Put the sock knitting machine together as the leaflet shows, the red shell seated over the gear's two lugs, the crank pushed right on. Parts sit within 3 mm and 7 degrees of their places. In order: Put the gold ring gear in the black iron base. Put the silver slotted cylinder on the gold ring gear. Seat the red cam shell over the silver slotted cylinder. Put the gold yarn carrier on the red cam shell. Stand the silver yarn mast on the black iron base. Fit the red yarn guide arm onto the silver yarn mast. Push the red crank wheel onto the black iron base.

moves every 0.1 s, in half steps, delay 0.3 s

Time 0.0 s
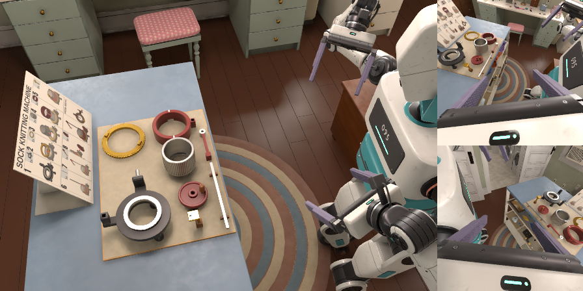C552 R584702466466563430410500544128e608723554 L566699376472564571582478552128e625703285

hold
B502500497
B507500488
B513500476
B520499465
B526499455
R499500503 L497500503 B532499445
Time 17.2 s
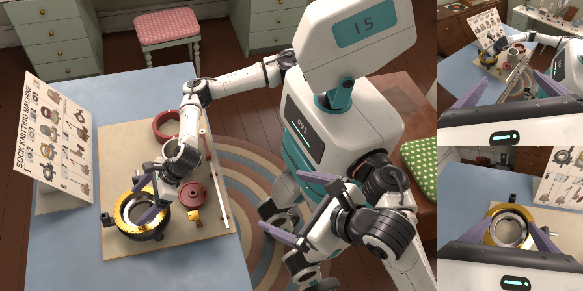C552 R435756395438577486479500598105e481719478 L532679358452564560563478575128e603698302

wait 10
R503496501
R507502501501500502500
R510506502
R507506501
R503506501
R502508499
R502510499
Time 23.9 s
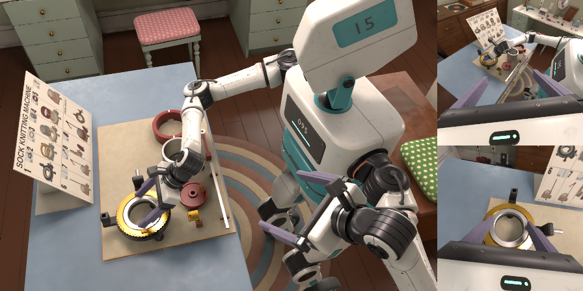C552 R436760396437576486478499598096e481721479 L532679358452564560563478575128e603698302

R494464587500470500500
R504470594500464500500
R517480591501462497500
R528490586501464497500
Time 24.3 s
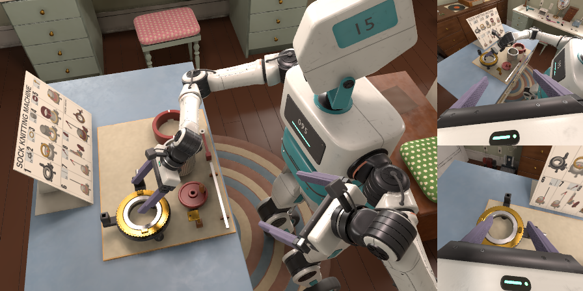C552 R435750408439576477464499593099e479718496 L532679358452564560563478575128e603698302

R537500582501464497500
R545506579502462499500
R550510576500462500500
R553510577499464498500
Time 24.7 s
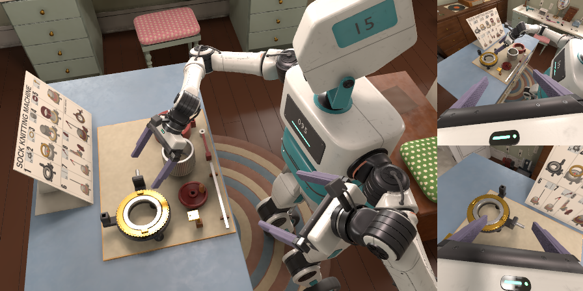C552 R441747427448576461440499580128e486716524 L532679358452564560563478575128e603698302

R553510577501464497500
R551512578501462497500
R551512578501462497500
R550510576501464497500
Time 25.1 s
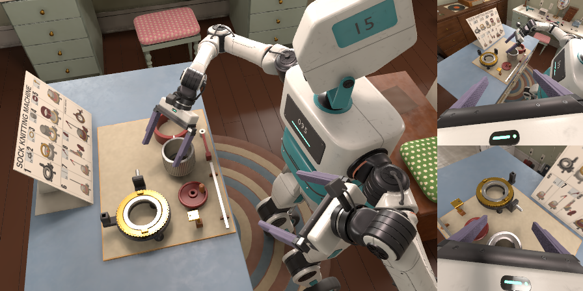C552 R452749444461576448420499560128e503712548 L532679358452564560563478575128e603698302

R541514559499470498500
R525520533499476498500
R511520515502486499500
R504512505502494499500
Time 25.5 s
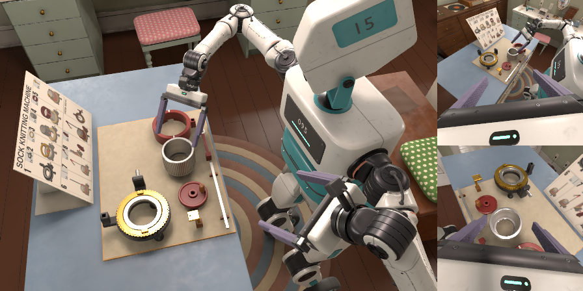C552 R463751459476576440407500537128e521703561 L532679358452564560563478575128e603698302

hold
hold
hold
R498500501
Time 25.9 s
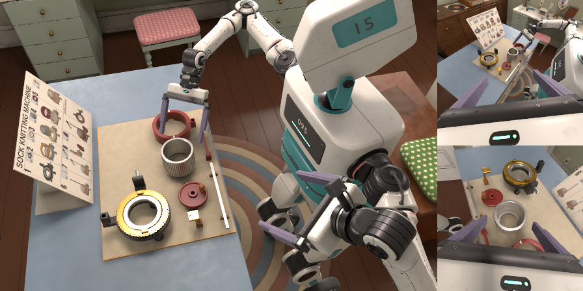C552 R464754461480577439405500530128e523702562 L532679358452564560563478575128e603698302

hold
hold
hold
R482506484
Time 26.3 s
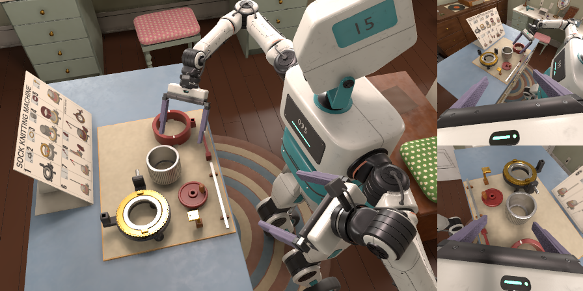C552 R464754461480577439405500530128e523702562 L532679358452564560563478575128e603698302

R463512466
R452520453
R447524449
R462534451e450532460
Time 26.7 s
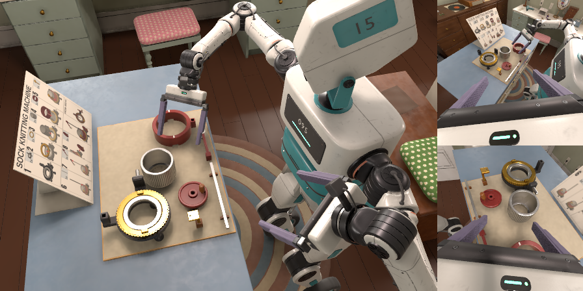C552 R459756456481577439405500530128e518706559 L532679358452564560563478575128e603698302

R477542457e465522469
R487544464
R497554462
R500552461
